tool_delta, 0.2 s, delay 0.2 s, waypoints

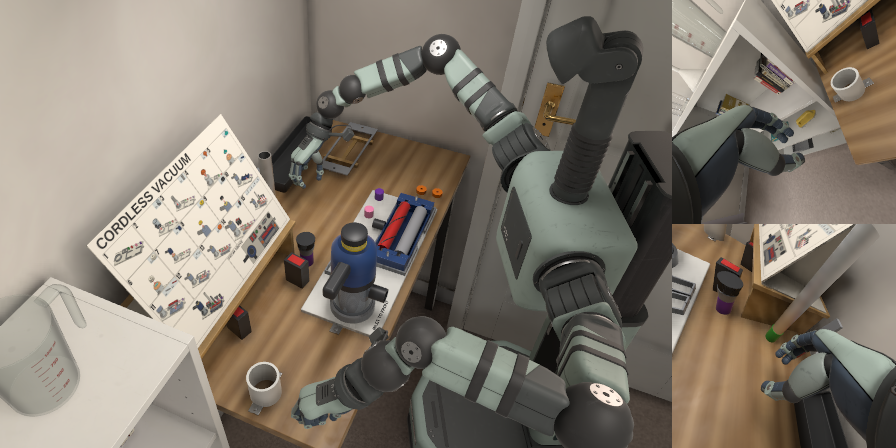R -72 986 1132, 14 98 -17, -87 3 -50, 37, tips 13 14 104, 20 63 105, 5 64 106, -8 34 55. L -29 891 436, 1 100 1, 100 -1 2, 26, tips 13 -20 105, 20 -58 106, 6 -58 105, -9 -34 55. Base. Camera 1092, 0 71 70, 100 0 0

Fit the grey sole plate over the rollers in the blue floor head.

R423422497495487452501t500500500i500499500m500500500r500500499 L500500500500500500499t500500500i500500500m500500500r500500500 B500500500
